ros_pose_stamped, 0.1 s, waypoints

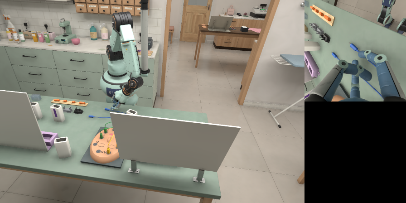R 327 60 47, -6 -64 -77, 7 76 -64, 25, tips 0 28 103, 15 9 146, -15 8 146. Base. Camera 1332 417 755, -84 -8 -54, -12 99 4
pose: {position: {x: 0.3267, y: 0.0602, z: 0.0469}, orientation: {x: -0.044, y: -0.939, z: 0.341, w: 0.014}}
gripper: {position: 0.0254}
thumb: {thumb_x: 0.0000, thumb_y: 0.0279, thumb_z: 0.1026}
index: {index_x: 0.0148, index_y: 0.0085, index_z: 0.1463}
middle: {middle_x: -0.0148, middle_y: 0.0084, middle_z: 0.1463}
base: {forward: 0.0000, left: 0.0000, turn_left: 0.000}

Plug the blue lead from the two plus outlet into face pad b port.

pose: {position: {x: 0.3249, y: 0.0579, z: 0.0414}, orientation: {x: -0.042, y: -0.941, z: 0.335, w: 0.016}}
gripper: {position: 0.0257}
thumb: {thumb_x: 0.0000, thumb_y: 0.0280, thumb_z: 0.1026}
index: {index_x: 0.0164, index_y: 0.0086, index_z: 0.1453}
middle: {middle_x: -0.0150, middle_y: 0.0088, middle_z: 0.1456}
base: {forward: 0.0001, left: -0.0002, turn_left: 0.000}
